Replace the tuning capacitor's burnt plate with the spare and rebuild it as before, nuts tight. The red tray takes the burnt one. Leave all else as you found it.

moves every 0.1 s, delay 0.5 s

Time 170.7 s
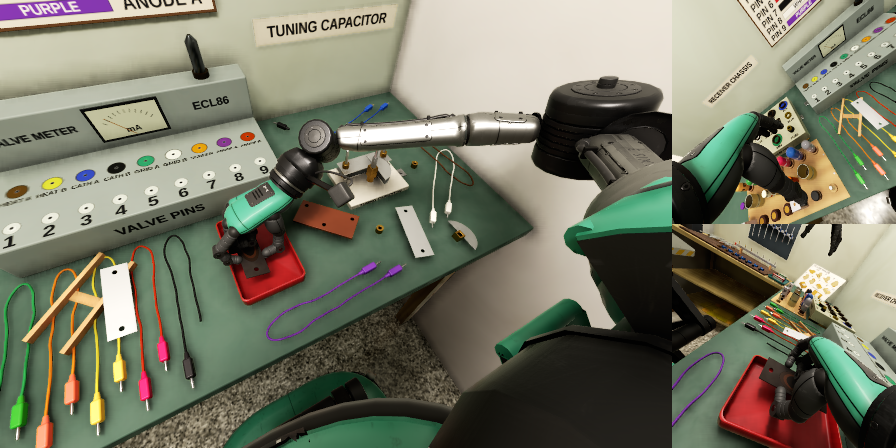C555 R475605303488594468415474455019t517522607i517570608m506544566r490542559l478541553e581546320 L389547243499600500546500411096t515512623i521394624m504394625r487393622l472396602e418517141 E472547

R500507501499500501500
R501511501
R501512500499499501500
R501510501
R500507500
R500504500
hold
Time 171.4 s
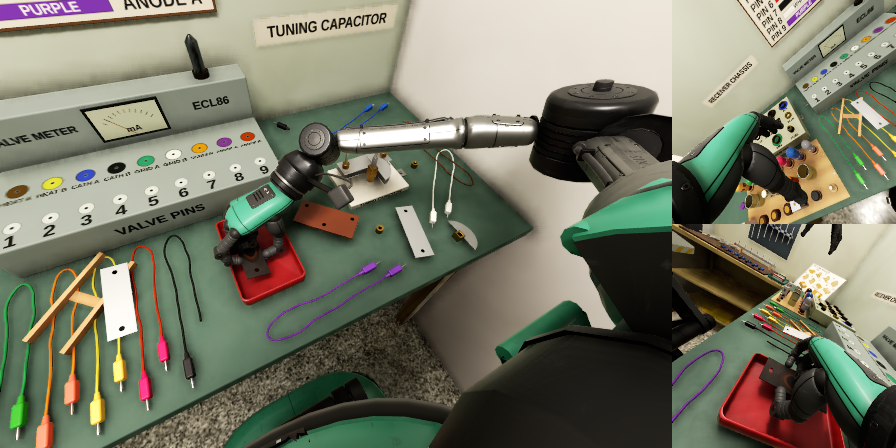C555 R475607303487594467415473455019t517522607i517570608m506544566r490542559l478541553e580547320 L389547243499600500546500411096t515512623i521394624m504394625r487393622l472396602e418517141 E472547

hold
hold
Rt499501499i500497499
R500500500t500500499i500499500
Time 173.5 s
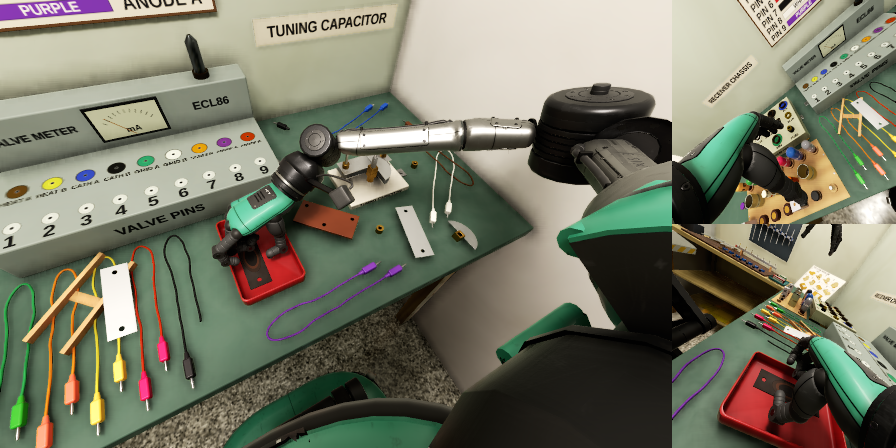C555 R475606303487594467415472455027t517517607i516576607m506544574r491540565l479539559e580547319 L389547243499600500546500411096t515512623i521394624m504394625r487393622l472396602e418517141 E472547

R449503476508502499500e445485509
R449505476508502499500e442485505
R451508476508502499500e442487500
R453510478507502499500e444488495
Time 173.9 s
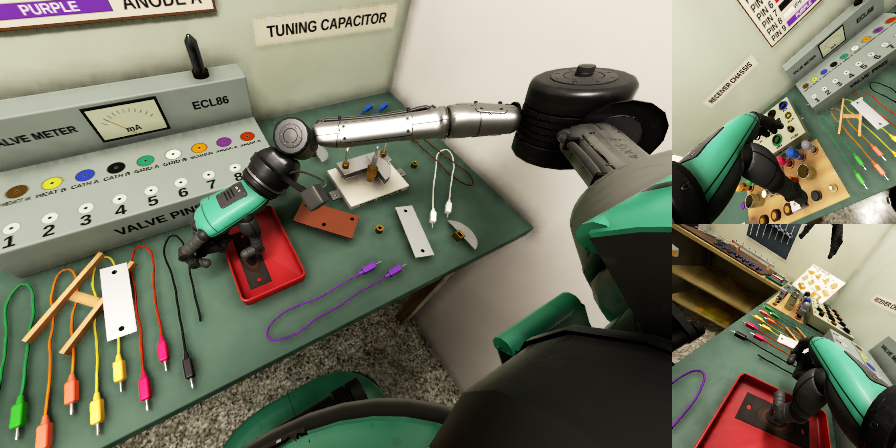C555 R464601298487595472415475454027t517517607i516576607m506544574r491540566l479539559e574544322 L389547243499600500546500411096t515512623i521394624m504394625r487393622l472396602e418517141 E472547

R460509482506501500500e451490492
R469509486505501500500e463493491
R480509491504501500500
R489506495
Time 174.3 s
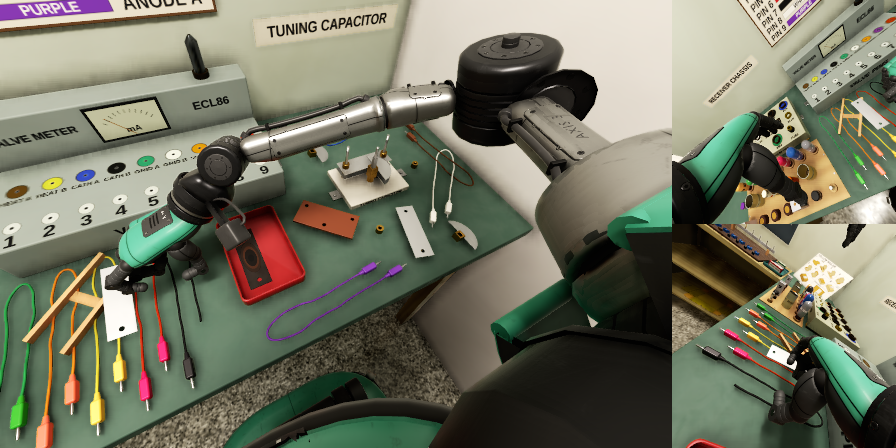C555 R444604289489598483413482454027t517517607i516576607m506544574r491540566l479539559e553539326 L389547243499600500546500411096t515512623i521394624m504394625r487393622l472396602e418517141 E472547

R495505498
hold
hold
hold
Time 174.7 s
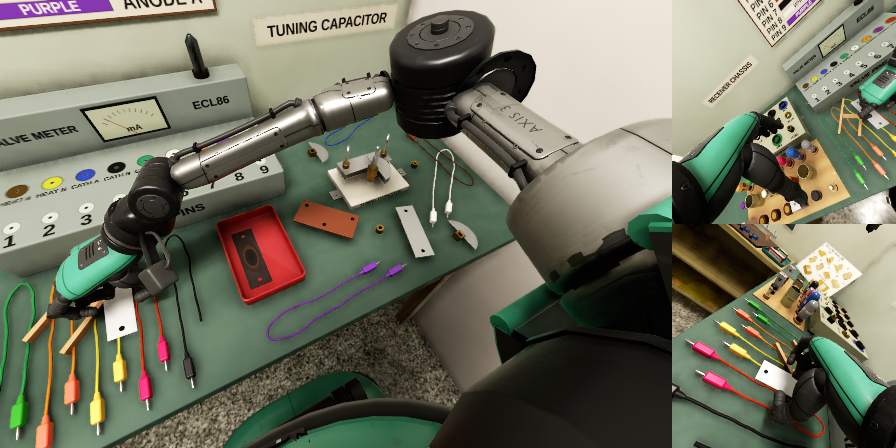C555 R430608282490599490412487454027t517517607i516576607m506544574r491540566l479539559e533536323 L389547243499600500546500411096t515512623i521394624m504394625r487393622l472396602e418517141 E472547

R501503500
R501506500501500500500
R501510500
R501511500
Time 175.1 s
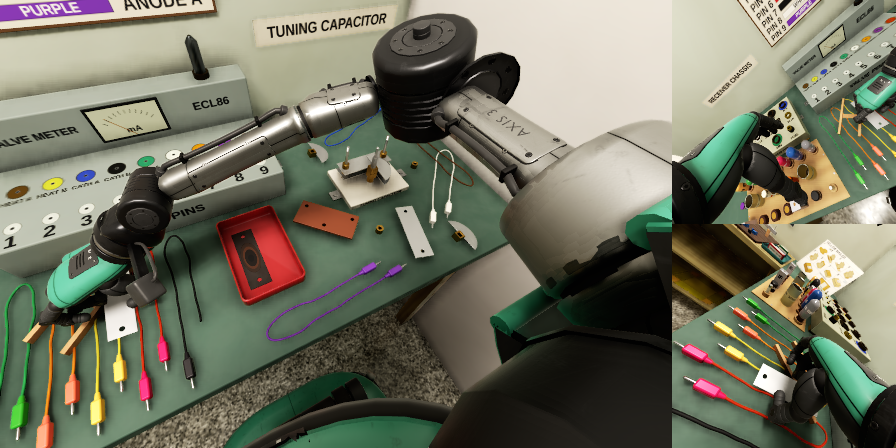C555 R428610281490599491412487454027t517517607i516576607m506544574r491540566l479539559e529537322 L389547243499600500546500411096t515512623i521394624m504394625r487393622l472396602e418517141 E472547

R501510500
R501506500
hold
hold
R500500500
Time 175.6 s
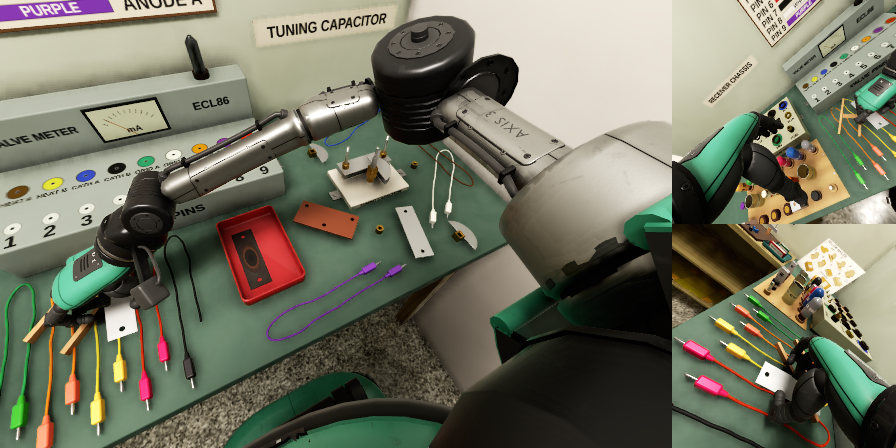C555 R428612281490599492412487454027t517517607i516576607m506544574r491540566l479539559e528537322 L389547243499600500546500411096t515512623i521394624m504394625r487393622l472396602e418517141 E472547

hold
hold
hold
Rt500503499i500497500
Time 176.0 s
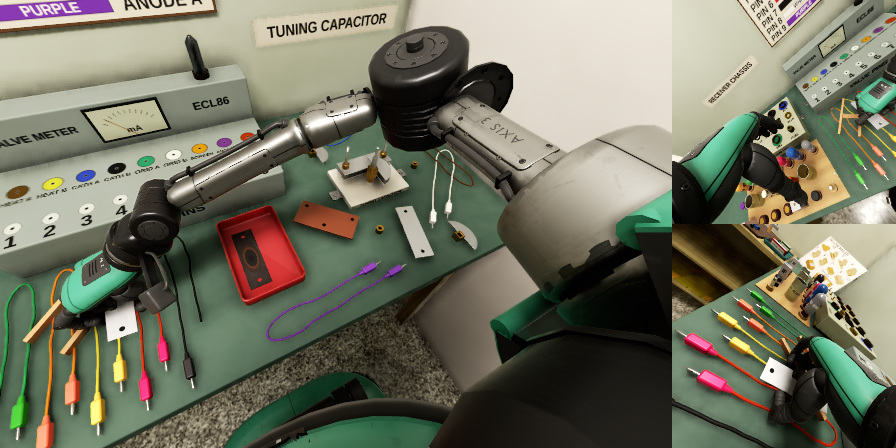C555 R428615281490599492412487454027t517517607i516576607m506544574r491540566l479539559e528539322 L389547243499600500546500411096t515512623i521394624m504394625r487393622l472396602e418517141 E472547

R500500499501500501500t500506499i500495500
Rt500505500
Ri500495500
Rt500498500i500498500
Rt500499500r500501499
Rt500502499i501497499m500500498r500500498l500500498
Rt500502500m500500497r500500497
Rt500504499i501496499m500500497r500500497l501500497
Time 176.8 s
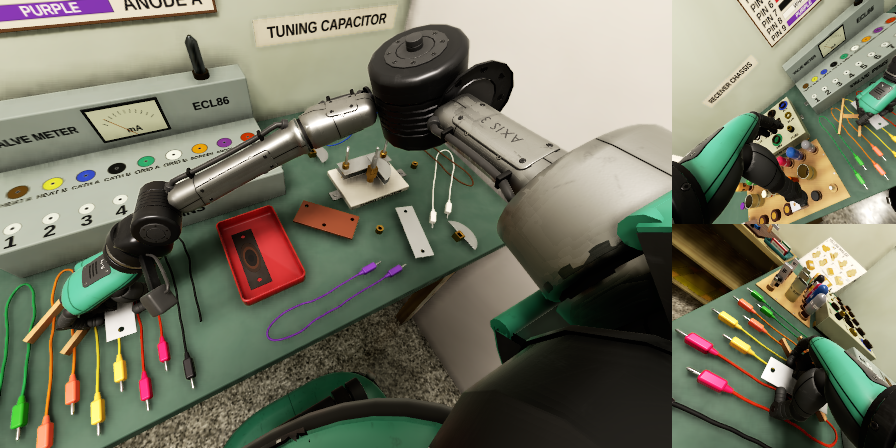C555 R428615281489599493412487454020t517522607i517571608m506544574r491540566l479539559e528539322 L389547243499600500546500411096t515512623i521394624m504394625r487393622l472396602e418517141 E472547

Ri500495499m500500497r500500497
Rm500500497r500500497l500500498
Rm500500497r499501498l500501498
Rm500500497
R500498500
R500493500r500501499l500500499
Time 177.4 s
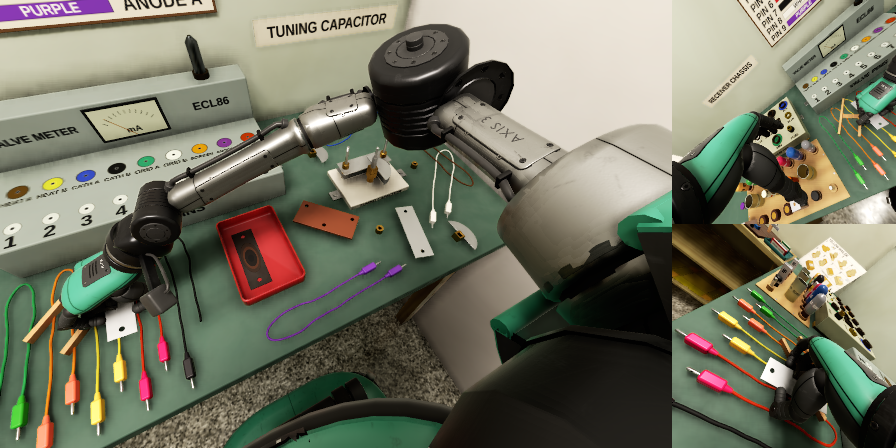C555 R428615281489599493412487454020t517522606i517570607m506544571r491540563l479539557e528539322 L389547243499600500546500411096t515512623i521394624m504394625r487393622l472396602e418517141 E472547

R503485502500501500500
R508477507499504500500e510481505
R518473515499508499500
R528472524499513498500
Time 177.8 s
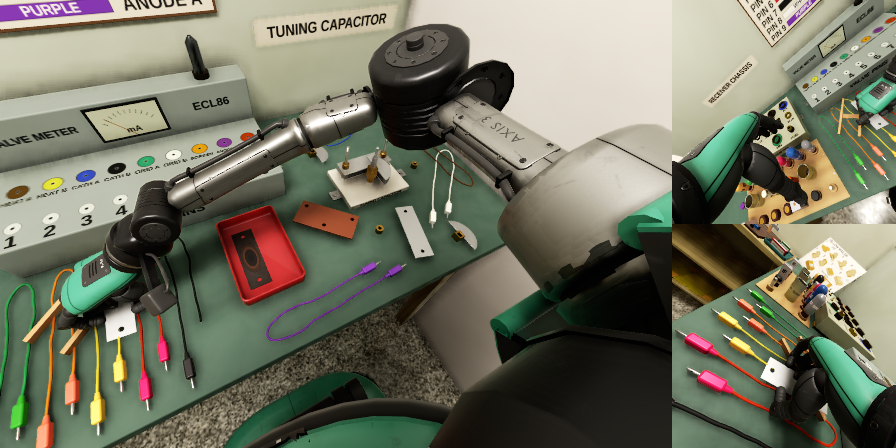C555 R428615281489599493412487454019t517522606i517570608m506544567r490541560l479540555e528539322 L389547243499600500546500411096t515512623i521394624m504394625r487393622l472396602e418517141 E472547

R536474530499517498500
R539478533499519498500
R540482534499519498500e547481502
R539485534499519498500e546485499
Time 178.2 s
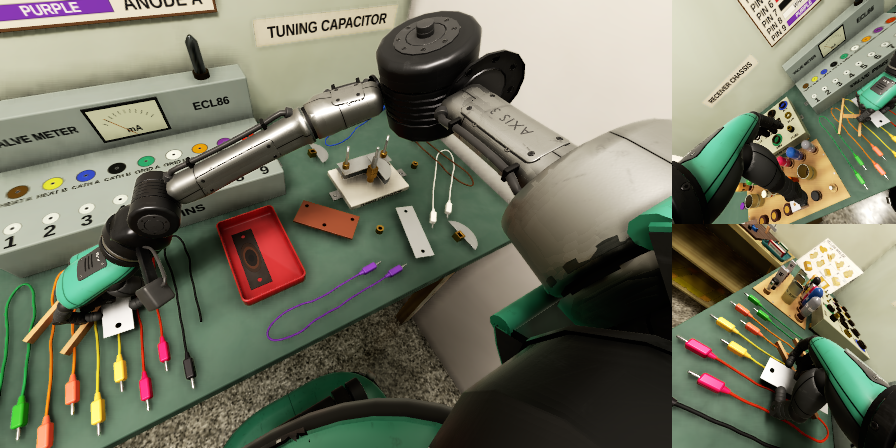C555 R430610282489599493411487456019t517523606i517570608m506544566r490541560l478540554e531535323 L389547243499600500546500411096t515512623i521394624m504394625r487393622l472396602e418517141 E472547

R539487534499519498500
R539488534498519497500
R540489534498519497500
R539490534498519498500
